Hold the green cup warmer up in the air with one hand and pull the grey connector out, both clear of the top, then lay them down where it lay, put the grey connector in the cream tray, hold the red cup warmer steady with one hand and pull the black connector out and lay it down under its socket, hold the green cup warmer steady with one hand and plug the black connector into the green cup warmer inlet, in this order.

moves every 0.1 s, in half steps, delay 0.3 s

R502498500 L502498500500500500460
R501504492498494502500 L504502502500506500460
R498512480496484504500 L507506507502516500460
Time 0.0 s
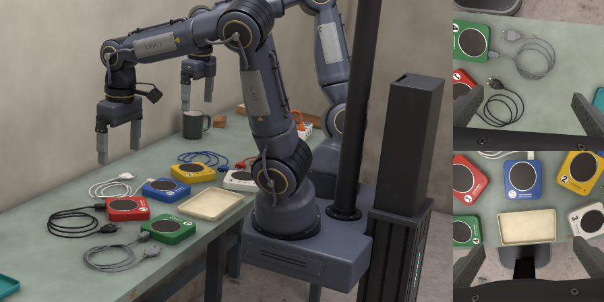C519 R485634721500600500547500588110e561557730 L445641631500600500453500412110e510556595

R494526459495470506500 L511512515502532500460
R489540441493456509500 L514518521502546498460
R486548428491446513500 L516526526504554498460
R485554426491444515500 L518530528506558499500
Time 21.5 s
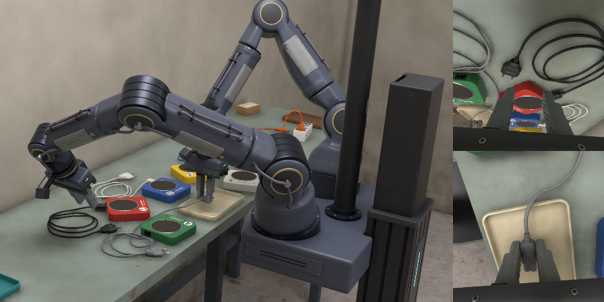C519 R493696700500600500417500556018e529574728 L423683659531582548415500553034e463598593

R502512498
R502504500
hold
hold
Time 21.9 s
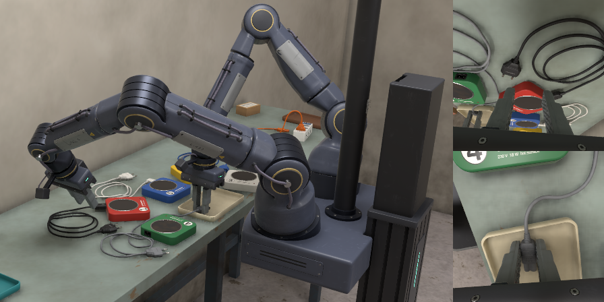C519 R492701696500600500418500557018e524577724 L423683659531582548415500553034e463598593

R502500502500500500516
hold
hold
hold
hold
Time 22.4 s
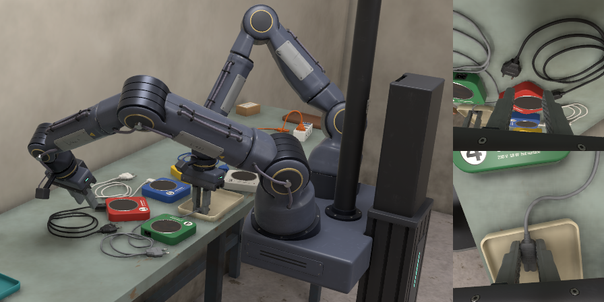C519 R492702696499600499418500557018e524577724 L423683659531582548415500553034e463598593

hold
R504486500
R504462500
R504450500
R502450500
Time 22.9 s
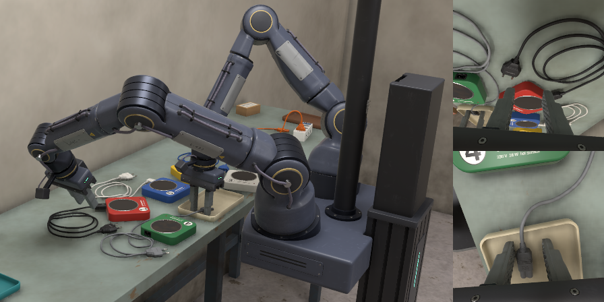C519 R492702696500600500418500557034e524577724 L423683659531582548415500553034e463598593

R502466500
hold
hold
hold
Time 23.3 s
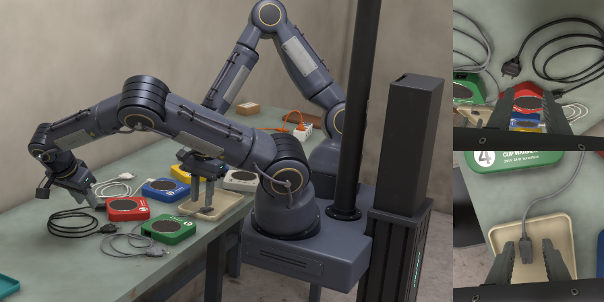C519 R492694696500600500418500557034e530573726 L423683659531582548415500553034e463598593

hold
R484492503500504504466 L503496514497506508500
R461484505499510508500 L503494528493514515500
R433478508495516516500 L506494547488524525500
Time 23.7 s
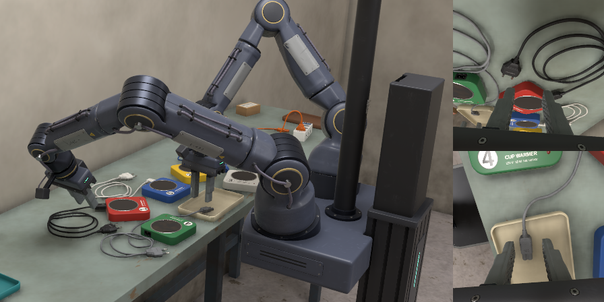C519 R492692696500600500418500557034e531572727 L423683659531582548415500553034e463598593

R409476510492522521500 L507498561483534533500
R395482511492524523500 L508502569481540534500
R391490510490526523500 L507506573479542534500
R391500510488526523500 L506512571477542532500
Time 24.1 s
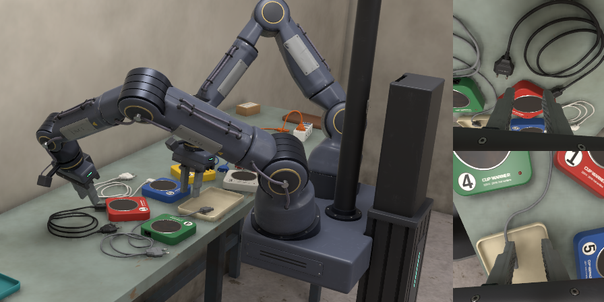C519 R481688697492600498423495564024e531572727 L423683666525589539424493564034e463596598

R397506509488524523500 L506516571475544530500
R419510507490518519500 L506522569474542526500
R445508505495514514500 L507526561476538522500
R474504504497508508500 L504520545483528514500
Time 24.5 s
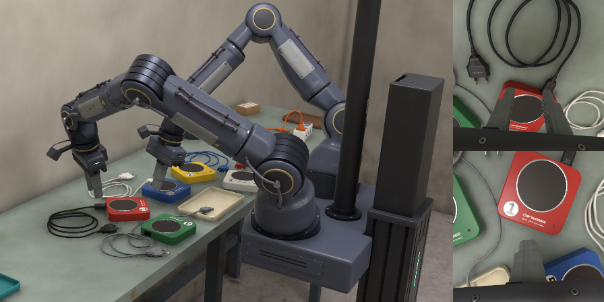C519 R458687699475597493438490577000e526576727 L424685681512598518449490586034e463593615

L504510524489518509500
L503504510
hold
hold
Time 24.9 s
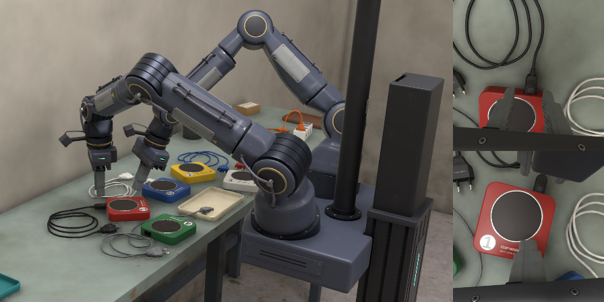C519 R447689700467594492445488583000e521581726 L424690693501600501473499596034e463596633

hold
R502514500 L500512498
R500528500 L500526500
R500534500 L500538500
R502528500500498500500 L500538500
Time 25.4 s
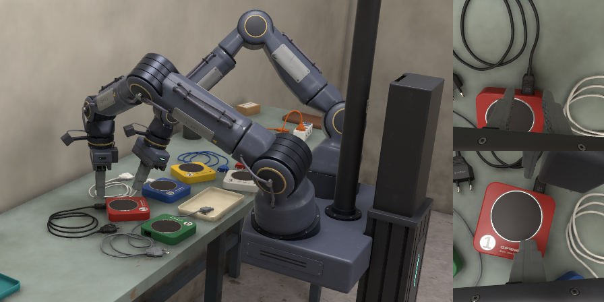C519 R447689700467594492445488583000e521581726 L424690694500600500475500597034e463596635

R504522498 L502536500
R502516500500500498500 L502526500500498502500
R504514500 L502514500
R504518502 L502504500500500500500
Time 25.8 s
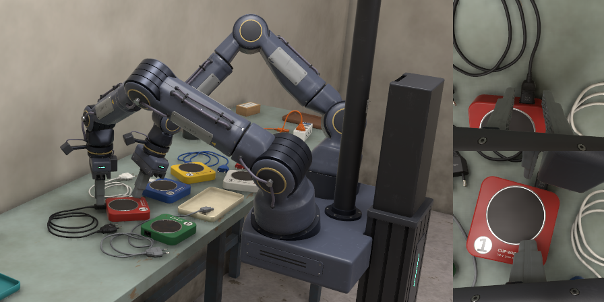C519 R447695700467594492445488582000e518584725 L424698694500600500474500597034e462600637

R504524502500500498500
R504528502
R504530502
hold
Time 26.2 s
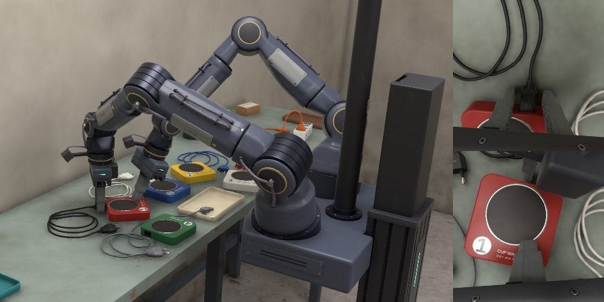C519 R447697700467594491445488582000e517585725 L424701694500600500474500596034e461602638

hold
hold
hold
L500498498
L498498498
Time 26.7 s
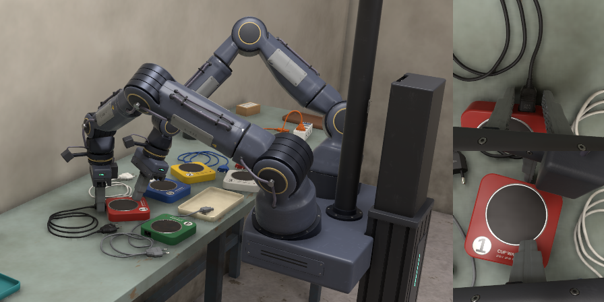C519 R447697700468594491444489582000e517586726 L424702694500600500474500597034e461603638

hold
hold
hold
L502498500500500500466
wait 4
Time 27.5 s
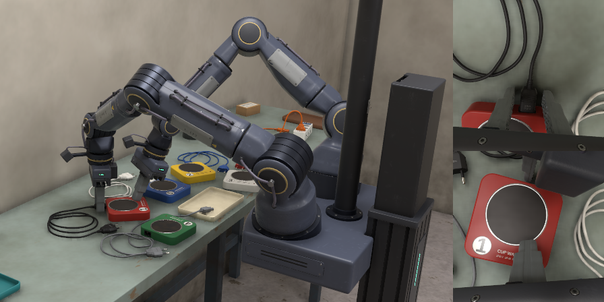C519 R447697700468594491444489582000e517586726 L424701694500600500474500597034e461603638

hold
R506530503 L498500500
L496500500500500502500
R508530503502500496500 L492500497
L488500495500500504500
L482500494
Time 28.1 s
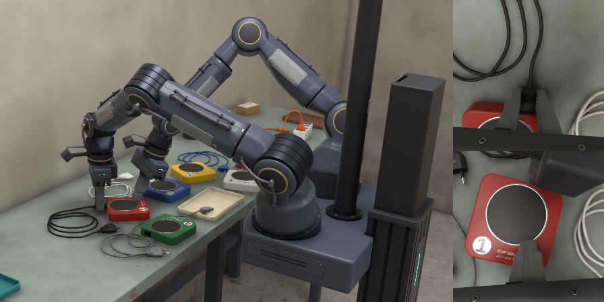C519 R447697700467594491444489582000e517586726 L424701694500600500474500597018e461603638

L475500492
L467500491
L461500488500498504500
L467502491500498502500
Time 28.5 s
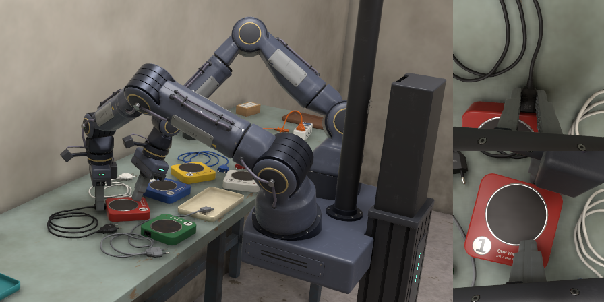C519 R447697700468594491444489582000e517586726 L424701694501600500475500597018e461603638

R506530503 L484506497
R504524502502500500500 L492506499
R504518500 L496506498
R502512500500500500500 L498504498
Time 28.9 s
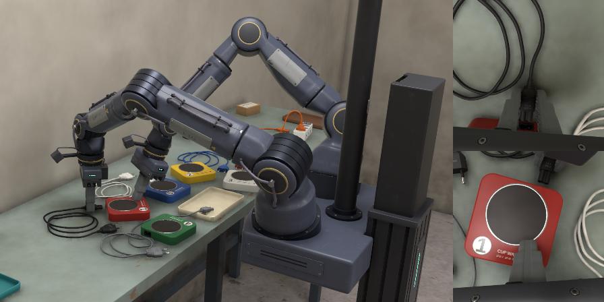C519 R447697700468594491444489582000e517586726 L418702692500600500474500596018e460606637

R502510500
R502508500
hold
hold
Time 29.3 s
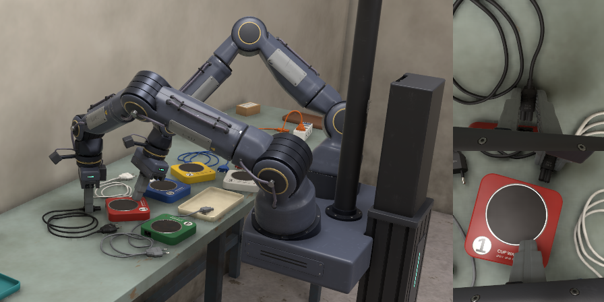C519 R447697700468594491444489582000e517586726 L417703692500600499474500596018e459607638

L502498500500500500500
hold
hold
hold
L502500498500500500516
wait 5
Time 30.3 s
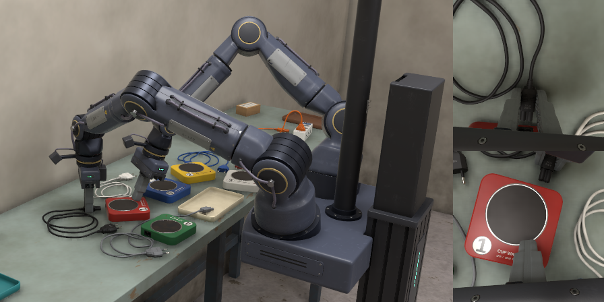C519 R447697700468594491444489582000e517586726 L417703692500600499474501596018e459607638

R502500500 L500494500
R502486500 L500480500502500500500
R502468500500502502500 L500466500
R502456498 L502458500
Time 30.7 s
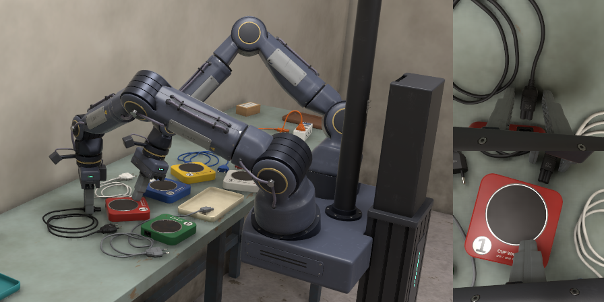C519 R447697700468594491444489582000e517586726 L417703692500600499474501596034e459607638

R502462498 L502464500
R502480500 L502480500
hold
hold
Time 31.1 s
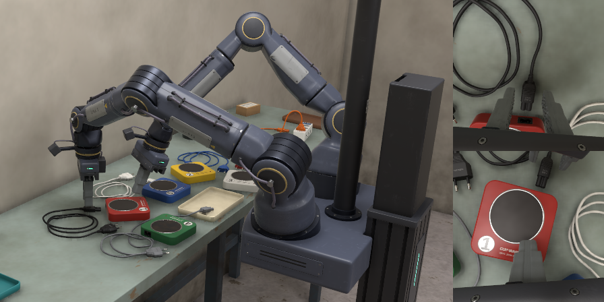C519 R447690699467594491445489583000e520582726 L417696692500600500474500596034e460603636

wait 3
L504500500
hold
hold
L502498498
hold
hold
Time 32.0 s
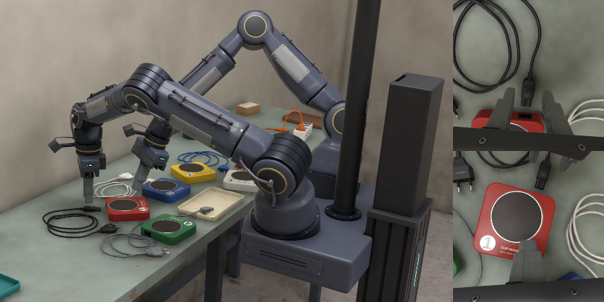C519 R447689699467594491445489583000e521581726 L417695692500600500474500596034e461602636

L504506500500502498500
L504514500500504496500
L504524500501504494500
L504528500503504494500
L504528500503504494500
L502520500500502498500
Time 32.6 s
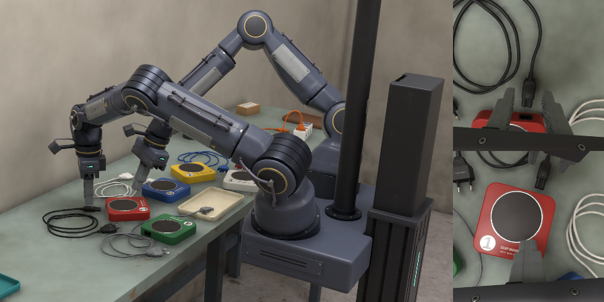C519 R447689699467594491445489583000e521581726 L417696692501600500475500597034e460603636

L502512500
L502504500
hold
L502500498
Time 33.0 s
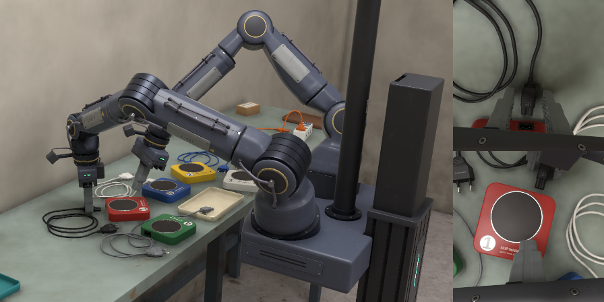C519 R447689699467594491445489583000e521581726 L417702692505600501477500597034e459608636

hold
hold
hold
L502498500500500500466
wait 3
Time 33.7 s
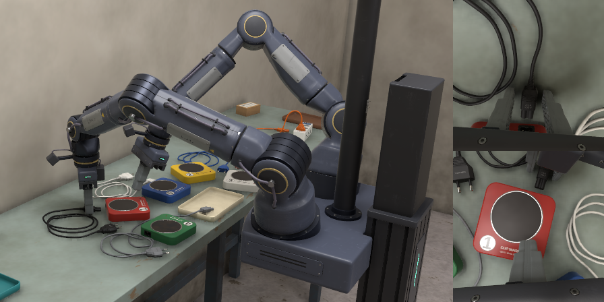C519 R447689699467594491445489583000e521581726 L417703692505600501477500597034e458608637

hold
hold
R509496493498504500500 L502492500
R520490478496510500500 L502482500
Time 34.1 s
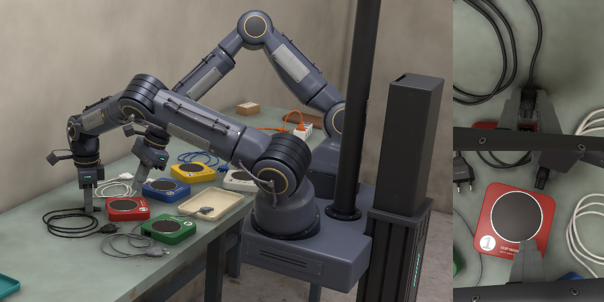C519 R447689699467594491445489583000e521581726 L417703692505600501477500597018e458608637

R538484457490522497500 L504464496500498500500
R558482437482536494500 L511446489500494500500
R571488422479544492500 L522438474502488500500
R574500418479546492500 L538442453502478498500
R569508424481542492500 L554450433502468498500
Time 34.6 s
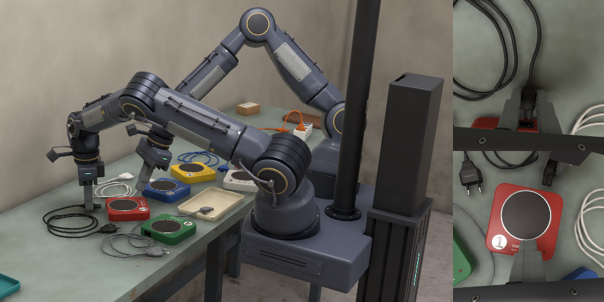C519 R451687695467594490452492587000e523578723 L417699692505600501477500597018e459606636

R558514439482534494500 L563462421500462496500
R540512457488524495500 L570472416500458496500
R520506482494510497500 L570486418502458496500
R507502495 L572498416502458496500
